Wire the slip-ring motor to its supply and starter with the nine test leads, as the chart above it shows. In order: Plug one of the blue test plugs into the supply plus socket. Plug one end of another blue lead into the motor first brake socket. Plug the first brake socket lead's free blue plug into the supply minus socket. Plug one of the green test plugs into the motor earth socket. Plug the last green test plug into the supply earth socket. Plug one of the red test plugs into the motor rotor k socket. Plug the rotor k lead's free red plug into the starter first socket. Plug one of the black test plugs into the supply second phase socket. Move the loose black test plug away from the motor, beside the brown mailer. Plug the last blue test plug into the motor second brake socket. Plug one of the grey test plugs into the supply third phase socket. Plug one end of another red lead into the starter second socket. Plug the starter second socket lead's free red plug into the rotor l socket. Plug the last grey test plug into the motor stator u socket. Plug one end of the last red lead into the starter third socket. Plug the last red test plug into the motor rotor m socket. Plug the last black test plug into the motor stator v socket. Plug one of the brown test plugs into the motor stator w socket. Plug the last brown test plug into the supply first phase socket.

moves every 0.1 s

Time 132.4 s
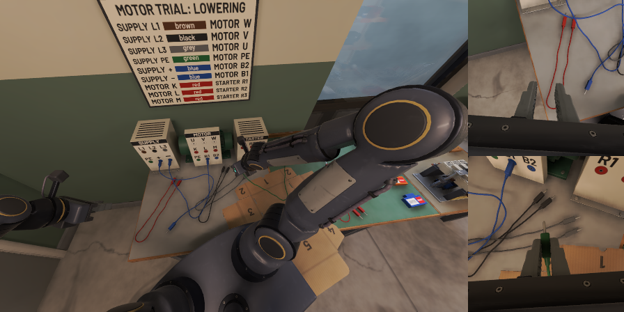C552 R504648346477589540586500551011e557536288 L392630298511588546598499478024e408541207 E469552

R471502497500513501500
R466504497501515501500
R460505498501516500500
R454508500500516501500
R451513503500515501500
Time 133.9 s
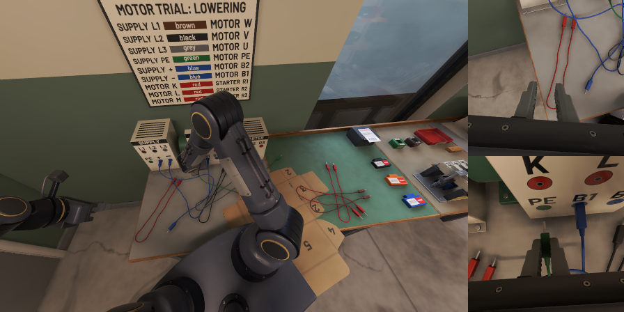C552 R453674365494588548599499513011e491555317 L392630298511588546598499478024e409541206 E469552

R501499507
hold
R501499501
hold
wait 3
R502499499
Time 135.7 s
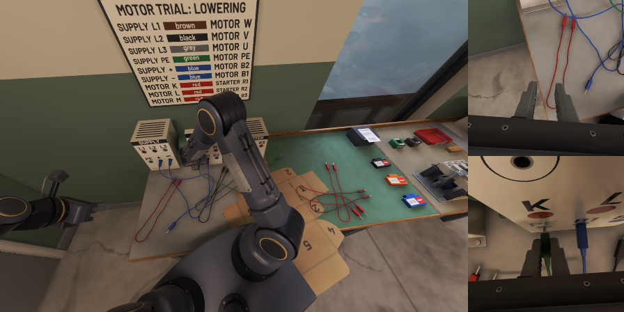C552 R452674373495588547599500512011e493558323 L392630298511588546598499478024e409541207 E469552

R499500515
R499500516
R499500517
hold
R499500516502500501500
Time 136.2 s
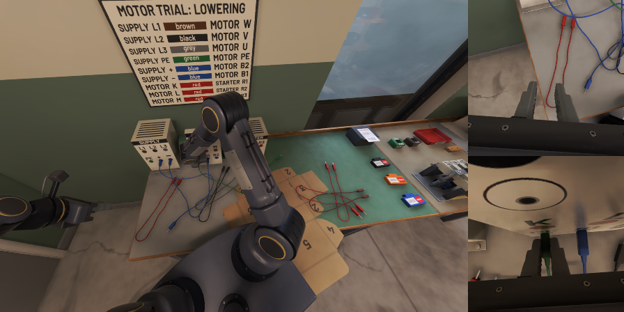C552 R451674376495589545599499512012e494559327 L392630299511588546598499478024e408541208 E469552

R500500512
R500500508
R501500503
R502500499
hold
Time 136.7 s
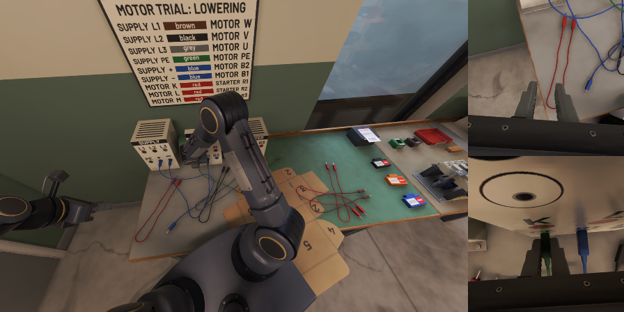C552 R452674374494589546599500512011e494558324 L392630298511588546598499478024e409541207 E469552

R502499499
hold
hold
R502499499500500500513 L496499497
L489498495
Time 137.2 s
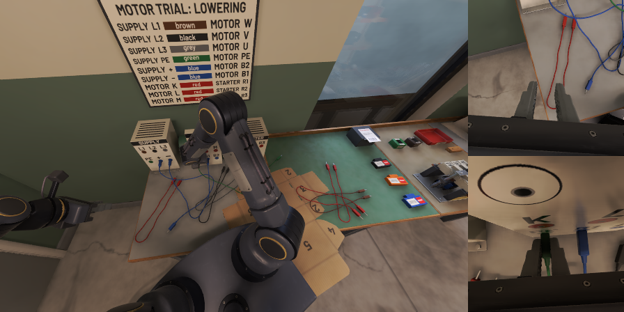C552 R452674374494588547599500513011e494558323 L391630298511588546598499478024e409541206 E469552

R502495496 L476498492e491506495
R503488492 L466497489e486509494
R507477486501501500500 L456497485e482511493
R514472484501502500500 L449497483e478514493
R530478489500504500500 L447497483e476517493
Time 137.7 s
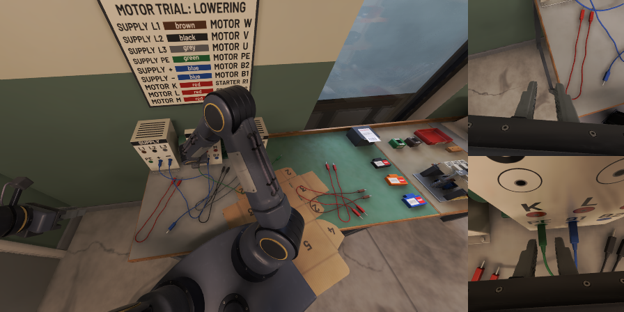C552 R455666370495588547599500511024e499552319 L371629292511588546598499478024e402545204 E469552

R545486495500507500500 L448496484
R555493500500508500500e529486495 L454497486500500501500
R556496501500508500500 L461497488
R557497501499508500500 L473497491
R557497501499509500500 L483498494
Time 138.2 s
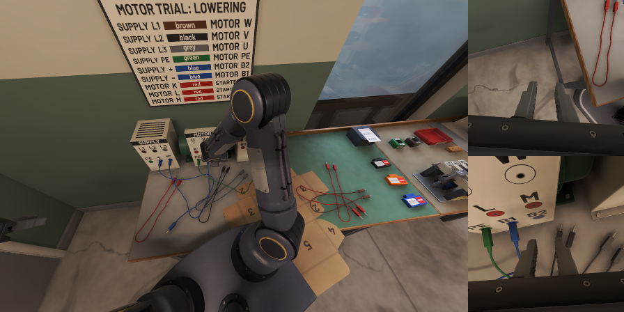C552 R482662369501588547600500498024e514544315 L348628285511588546597499478024e391554202 E469552

R556497502500509500500 L494499498
R556497502500508500500 L499499499
R557496501500508500500
R557496501500509500500
R557497501500509500500
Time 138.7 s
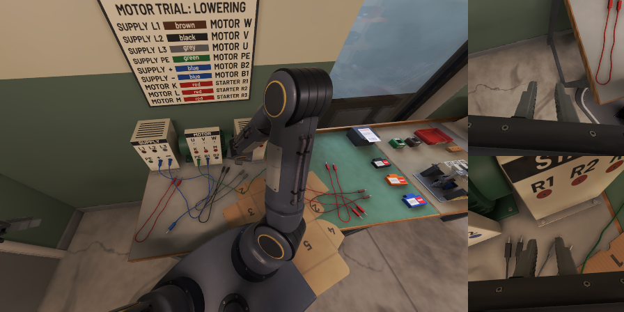C552 R511660370508588546598501482024e529540311 L346628285511588546597500478024e390554202 E469552

R557497501500508499500
R557497501500508499500
R555497502500509500500
R555499504500510500500 L501499500
R555500507500510500500
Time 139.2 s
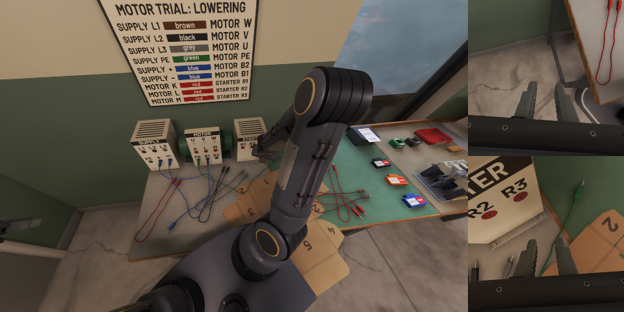C552 R541659371516588544594500466024e541539308 L346628285511588546597500478024e390554202 E469552

R554504512500511500500
R549509518500513500500
R538518528500514499500
R524525534500514499500
R516530532500512500500
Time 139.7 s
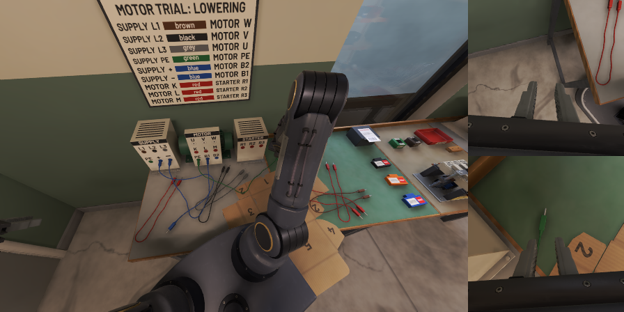C552 R564666383526588539584500445024e540547322 L345628285511588546597500478024e390555202 E469552

R511530524501508500500
R506522514
R503514507
R502506502500500500500
hold
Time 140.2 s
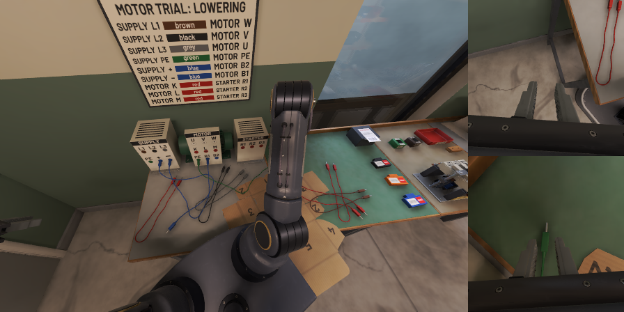C552 R567677390529588537579500439024e535556334 L346628285511588546597500478024e390554202 E469552

hold
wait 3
L501499500
R499500500
hold
R500499499
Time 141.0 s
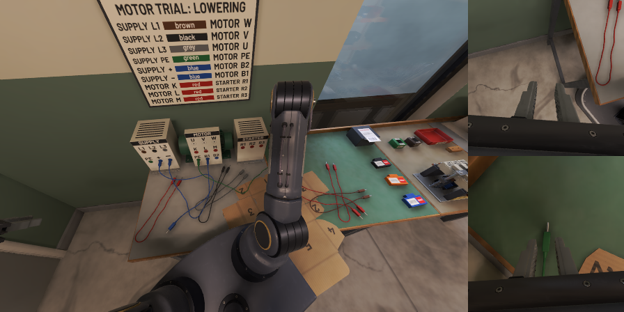C552 R567677390529588537580500439024e535557334 L346627285511588546597500478024e390554202 E469552

hold
R501500499
R502505501
R503510503
R503516504500501500500
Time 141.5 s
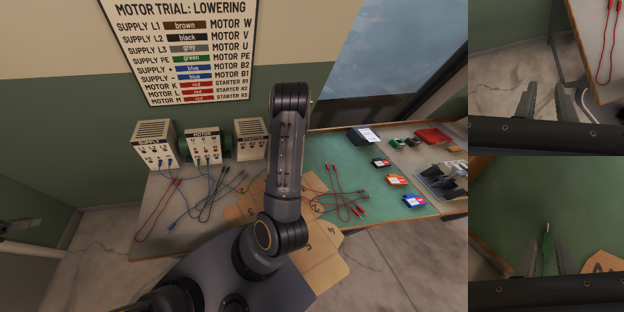C552 R567679391529588537580500439024e534558336 L346627285511588546597500478024e390554202 E469552

R503521503
R501520502
R501513500
R501506499
hold
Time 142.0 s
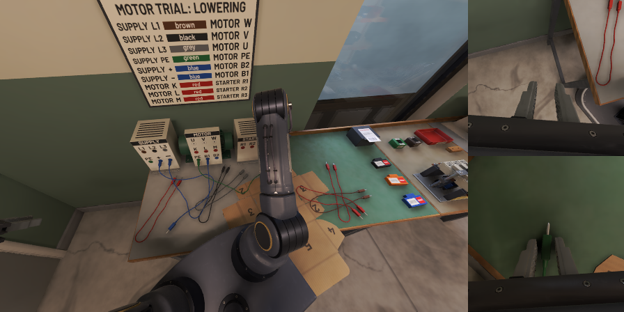C552 R568687392529588537579500439024e526567343 L346628285511588546597500478024e390554202 E469552

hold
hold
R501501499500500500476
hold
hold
